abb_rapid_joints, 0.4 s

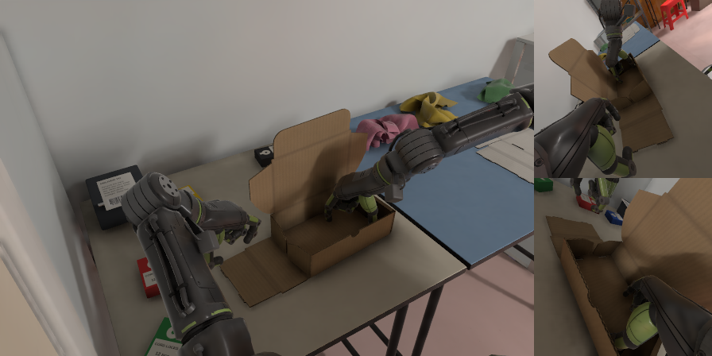R joints 91 22 -104 94 58 -51 56, 532 13 24, 1 -1 -100, 85 52 1, 50, tips 15 3 125, 15 91 126, 6 44 74, -10 40 66, -21 39 60. L joints 56 36 -24 65 84 -97 -66, 554 275 67, 2 -8 -100, -17 98 -9, 32, tips 16 -14 108, 16 -80 109, 7 -43 74, -10 -40 67, -21 -39 59. Torso joints 285. Base. Camera 70 495 616, 69 -42 -59, -54 -84 -3
T_ROB_R: MoveAbsJ [90.6,21.8,-104.4,94.3,57.8,-50.8,55.5], vmax, fine, tool0;
T_ROB_R: g_MoveTo 49.8;
T_ROB_R: Set_thumb [14.8,2.7,124.7];
T_ROB_R: Set_index [15.2,91.0,125.6];
T_ROB_R: Set_middle [6.4,44.0,74.4];
T_ROB_R: Set_ring [-10.0,40.0,65.9];
T_ROB_R: Set_little [-21.1,38.8,59.9];
T_ROB_L: MoveAbsJ [55.6,35.9,-24.4,65.3,84.3,-96.9,-66.1], vmax, fine, tool0;
T_ROB_L: g_MoveTo 32.3;
T_ROB_L: Set_thumb [15.5,-14.1,107.8];
T_ROB_L: Set_index [15.5,-79.6,108.7];
T_ROB_L: Set_middle [6.6,-43.3,74.4];
T_ROB_L: Set_ring [-10.1,-39.9,66.6];
T_ROB_L: Set_little [-21.2,-39.3,59.3];
Set_torso [285.5];
Set_base [0.0,0.0,0.0];

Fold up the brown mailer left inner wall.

T_ROB_R: MoveAbsJ [87.7,21.1,-105.1,92.4,54.9,-49.1,56.2], vmax, fine, tool0;
T_ROB_R: g_MoveTo 49.9;
T_ROB_R: Set_thumb [14.8,2.5,124.7];
T_ROB_R: Set_index [15.3,91.2,125.5];
T_ROB_R: Set_middle [6.4,44.0,74.5];
T_ROB_R: Set_ring [-10.1,40.1,65.9];
T_ROB_R: Set_little [-20.7,38.7,59.9];
T_ROB_L: MoveAbsJ [55.8,35.7,-24.6,64.8,84.0,-96.9,-66.3], vmax, fine, tool0;
T_ROB_L: Set_thumb [15.4,-14.1,107.9];
T_ROB_L: Set_index [15.2,-79.7,108.7];
T_ROB_L: Set_middle [6.6,-43.2,74.4];
T_ROB_L: Set_ring [-10.1,-40.2,66.5];
T_ROB_L: Set_little [-20.7,-38.4,58.7];
Set_base [0.0,-0.1,0.0];
